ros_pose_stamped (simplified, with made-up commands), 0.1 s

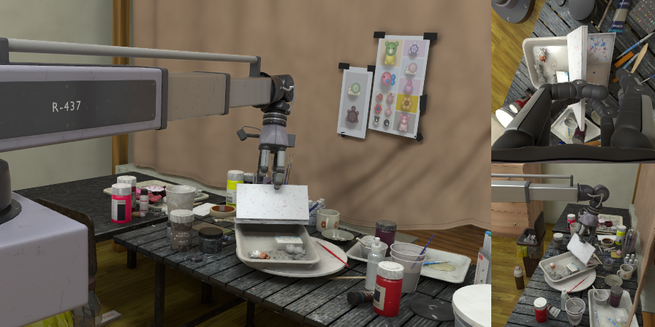R 817 165 158, -28 -20 -94, 66 67 -34, 30, tips 18 28 99, 18 74 146, -18 15 147, -18 4 136. Camera -127 -582 455, 74 65 -20, 67 -74 5
pose: {position: {x: 0.8170, y: 0.1655, z: 0.1577}, orientation: {x: -0.378, y: -0.910, z: 0.149, w: 0.090}}
gripper: {position: 0.0301}
thumb: {thumb_x: 0.0184, thumb_y: 0.0277, thumb_z: 0.0995}
index: {index_x: 0.0184, index_y: 0.0738, index_z: 0.1464}
middle: {middle_x: -0.0184, middle_y: 0.0154, middle_z: 0.1472}
ring: {ring_x: -0.0184, ring_y: 0.0040, ring_z: 0.1363}

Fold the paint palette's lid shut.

pose: {position: {x: 0.8129, y: 0.1612, z: 0.1525}, orientation: {x: -0.379, y: -0.915, z: 0.119, w: 0.076}}
gripper: {position: 0.0302}
thumb: {thumb_x: 0.0183, thumb_y: 0.0277, thumb_z: 0.0995}
index: {index_x: 0.0184, index_y: 0.0743, index_z: 0.1465}
middle: {middle_x: -0.0184, middle_y: 0.0010, middle_z: 0.1415}
ring: {ring_x: -0.0184, ring_y: 0.0152, ring_z: 0.1285}
